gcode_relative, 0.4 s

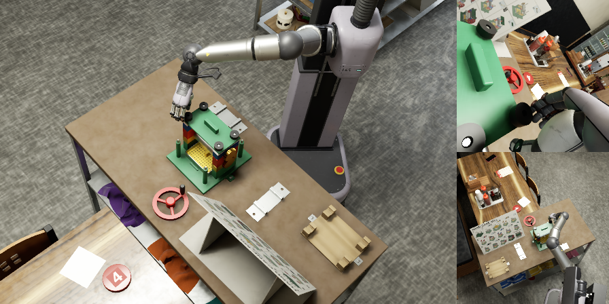R 322 -595 200, 0 0 -100, 91 -42 0, 37, tips 13 16 104, 18 66 106, 3 65 106, -11 64 102. Base. Camera 1410 -589 1646, -54 8 -84, 5 100 6

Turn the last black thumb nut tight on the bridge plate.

G91 G1 X39.9 Y31.6 Z0.2 A0.0 B0.0 C0.0 S34.0
M100 (ring) -0.2 -1.0 -0.2
M100 (base) -0.3 -0.2 -0.1
